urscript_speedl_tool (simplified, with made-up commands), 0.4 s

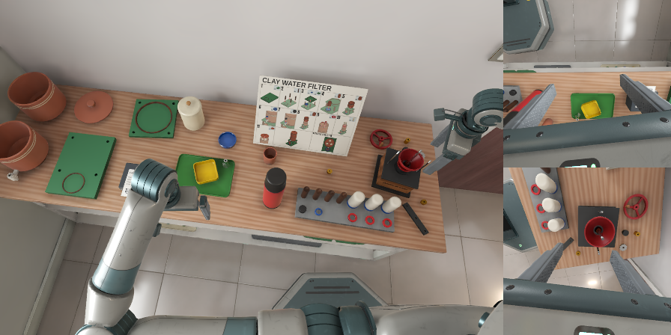R 557 873 416, 0 100 -1, 44 1 90, 95. L -190 833 222, 0 100 0, -100 0 -1, 128. Base. Camera 1827, 0 92 40, 100 0 0

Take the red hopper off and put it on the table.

right: speedl(in_tool([0.031, 0.036, 0.020, 0.02, -0.01, -0.16]), a=5)
right: rq_move(67)
left: speedl(in_tool([0.001, 0.000, 0.000, 0.00, 0.00, 0.00]), a=5)
left: rq_move(0)
set_base([0.000, 0.000, 0.000])
